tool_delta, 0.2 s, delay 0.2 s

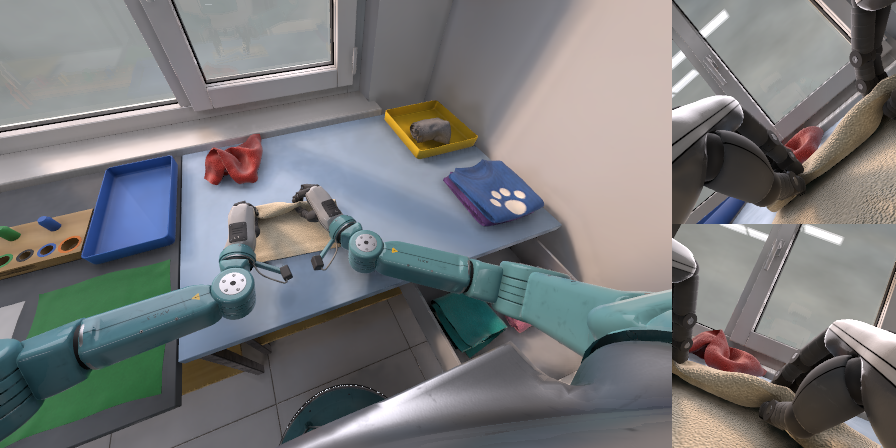R -93 466 395, -62 61 50, -18 -73 66, 6, tips 17 34 124, 21 54 126, 4 55 125. L -198 466 356, -12 69 71, 16 72 -67, 0, tips 15 -37 125, 21 -51 126, 4 -50 125. Base. Head -20 54. Camera 1204, 0 81 58, 100 0 0

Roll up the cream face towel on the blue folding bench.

R500500500500500500494t498504499i500496499m500498499 L501498498470498496555t501527500i500471500m500468501
